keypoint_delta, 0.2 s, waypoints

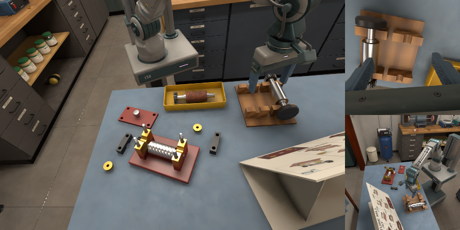R 233 403 416, 0 100 -1, -97 0 -26, 91. Camera 548, -10 77 63, 99 12 0

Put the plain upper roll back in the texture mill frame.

R545508528502500483495500517
